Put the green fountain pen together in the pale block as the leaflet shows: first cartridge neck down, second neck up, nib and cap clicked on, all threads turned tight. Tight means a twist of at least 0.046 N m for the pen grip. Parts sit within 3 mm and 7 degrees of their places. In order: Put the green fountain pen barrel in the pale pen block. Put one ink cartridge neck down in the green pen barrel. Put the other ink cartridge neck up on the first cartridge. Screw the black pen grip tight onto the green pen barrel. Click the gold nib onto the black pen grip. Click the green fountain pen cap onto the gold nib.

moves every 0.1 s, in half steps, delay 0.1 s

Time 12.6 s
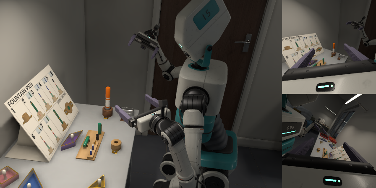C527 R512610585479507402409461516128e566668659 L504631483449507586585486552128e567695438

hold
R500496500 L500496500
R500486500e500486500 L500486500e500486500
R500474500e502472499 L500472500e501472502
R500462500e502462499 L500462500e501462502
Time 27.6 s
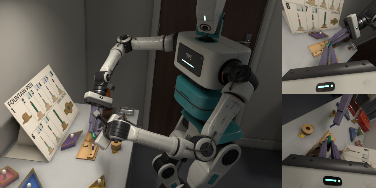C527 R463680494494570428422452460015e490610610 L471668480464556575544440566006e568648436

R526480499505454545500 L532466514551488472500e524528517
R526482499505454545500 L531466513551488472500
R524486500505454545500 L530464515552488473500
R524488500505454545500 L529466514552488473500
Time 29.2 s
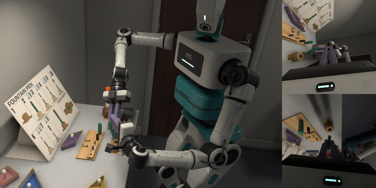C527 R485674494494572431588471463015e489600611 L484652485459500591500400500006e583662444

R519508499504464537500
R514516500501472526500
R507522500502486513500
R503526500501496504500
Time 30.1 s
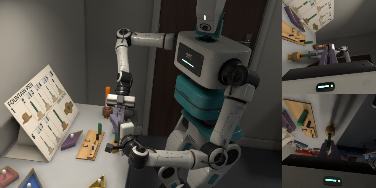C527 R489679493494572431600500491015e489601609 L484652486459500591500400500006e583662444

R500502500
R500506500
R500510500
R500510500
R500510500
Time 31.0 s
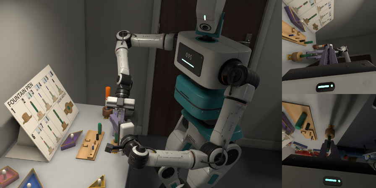C527 R489682493494572431600500491015e489604608 L484652485459500591500400500006e583662444

R500510500
R500510500
R500512500
R500512500
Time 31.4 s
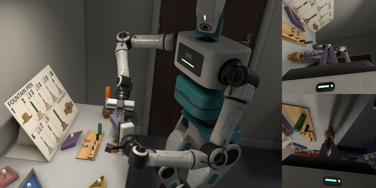C527 R489685493494572431600500491015e489605608 L484652485459500591500400500006e583662444

R500510500
R500508500500500500514
hold
hold
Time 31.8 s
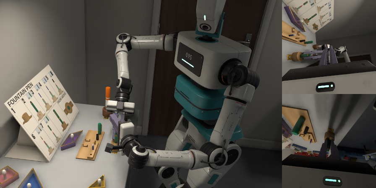C527 R489688493494572431600500491015e489607608 L484652485459500591500400500006e583662444

hold
hold
hold
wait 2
R501492504
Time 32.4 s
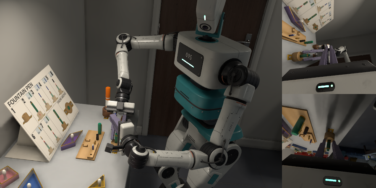C527 R489688493494572431600500491029e489607608 L484652485459500591500400500006e583662444

R501480509
R500464514
R501450516500502500493
R501438516496508501500e507470534
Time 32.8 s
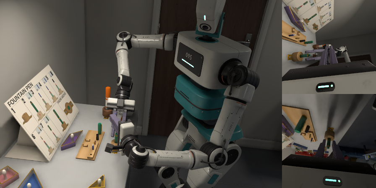C527 R489683495493572431600500491029e489604610 L484652485459500591500400500006e583662444

R500426514491512501500
R499416513490518502500
R500412510490520502500
R497424500490516502500
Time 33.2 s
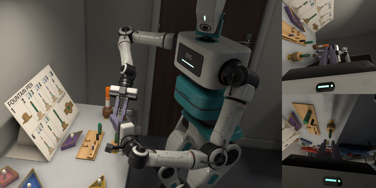C527 R489667498486568428598501481022e492600618 L484652486459500591500400500006e583662444

R495440489493510500500
R496462483497504500500
R496478483
R498492490
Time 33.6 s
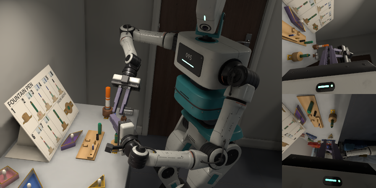C527 R489654497479564426596500473022e492597620 L484652485459500591500400500006e583662444

hold
hold
R500500500
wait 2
R498500494
R495500486
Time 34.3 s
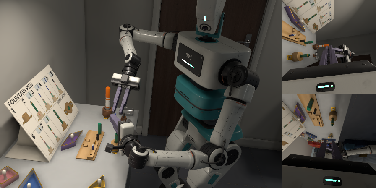C527 R488653496479564426596500473022e492596619 L484652485459500591500400500006e583662444

R493500480498500501500
R494500477
R495500479
R496500483
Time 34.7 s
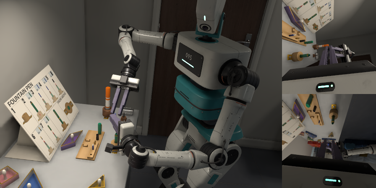C527 R487653492479564426596500473022e491597615 L484652485459500591500400500006e583662444

R496500491
hold
hold
R500500500499500498485
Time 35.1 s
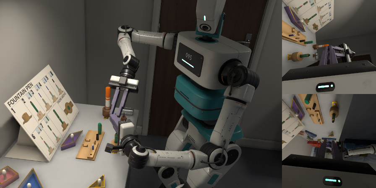C527 R487653490479564426596500473022e490597613 L484652485459500591500400500006e583662444

hold
R500500500500500500500
hold
hold
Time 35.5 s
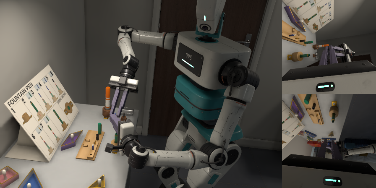C527 R487653490480563426596500473020e490597613 L484652485459500591500400500006e583662444

hold
hold
R500500500500500500497
hold
L500500500
